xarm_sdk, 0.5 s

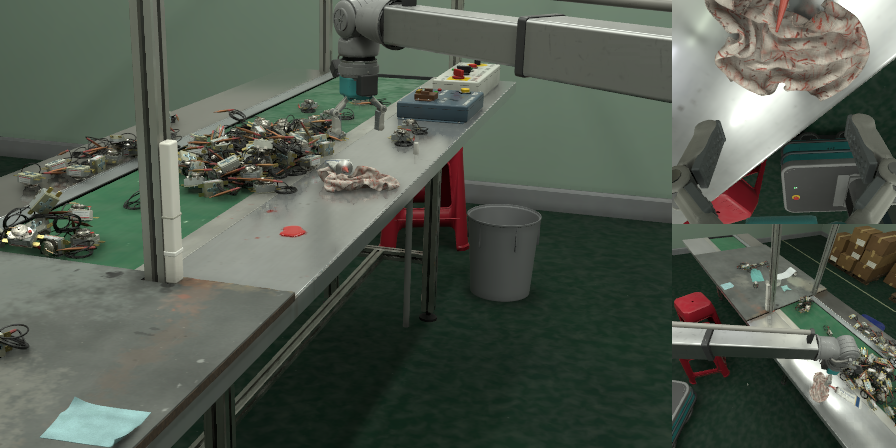R 222 -1027 850, 0 0 -100, -100 0 0, 70. Camera 979 442 1217, -42 -86 -31, -90 44 1
arm.set_servo_cartesian([222.1, -1027.5, 850.5, 179.7, 0.1, -90.0])
arm.set_gripper_position(848)

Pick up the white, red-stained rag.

arm.set_servo_cartesian([222.4, -1027.4, 809.1, 179.7, 0.1, -90.0])
